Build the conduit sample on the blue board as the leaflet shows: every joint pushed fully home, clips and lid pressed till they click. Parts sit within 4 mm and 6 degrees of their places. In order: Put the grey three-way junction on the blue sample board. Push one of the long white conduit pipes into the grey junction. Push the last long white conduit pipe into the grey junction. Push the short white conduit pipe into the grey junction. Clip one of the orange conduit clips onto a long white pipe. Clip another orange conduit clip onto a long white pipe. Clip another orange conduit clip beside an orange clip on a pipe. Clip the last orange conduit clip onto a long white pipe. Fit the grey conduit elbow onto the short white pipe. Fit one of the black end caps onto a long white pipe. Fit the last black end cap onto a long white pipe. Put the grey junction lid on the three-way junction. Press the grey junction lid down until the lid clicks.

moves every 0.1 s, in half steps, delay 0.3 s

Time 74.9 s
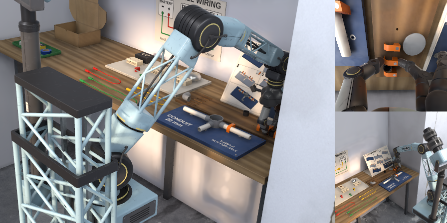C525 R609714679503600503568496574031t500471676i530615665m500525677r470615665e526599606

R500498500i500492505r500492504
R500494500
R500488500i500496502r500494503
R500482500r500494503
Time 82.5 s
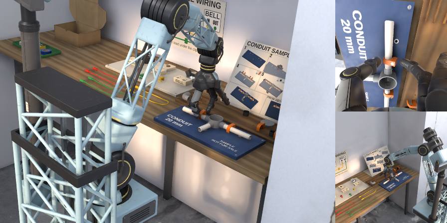C525 R544712703498600500567502574047t500463676i530621660m500534678r470624658e501588610

R494500492522500478500
R494500492522500480500
R496500496514500486500
R500500498506500494500
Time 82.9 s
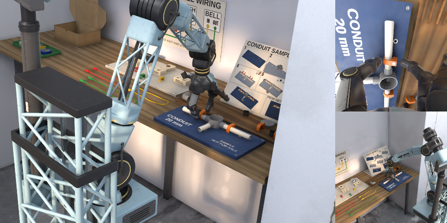C525 R544712702511599513566483573047t500463676i530625657m500534678r470624657e492584604

hold
hold
R500502500
R502506500500500498500
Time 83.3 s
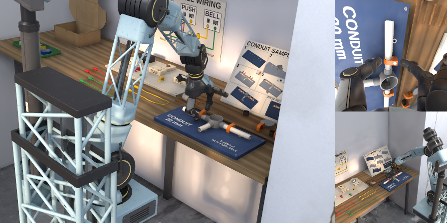C525 R543712701520595524564469571047t500463676i530625657m500534678r470624657e485581599

hold
hold
Rt500500501m500499501
R500502500t500504501m500496501
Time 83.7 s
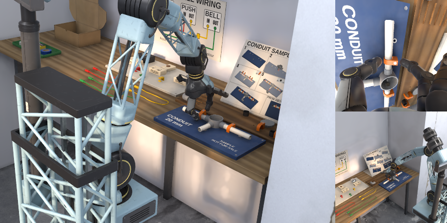C525 R543712701520595524563469571047t500464675i530625657m500534678r470624657e485581599

Rt500507500m500492500
Rt500510500m500494500
Rt500505500m500494500
Rt500499500m500499500
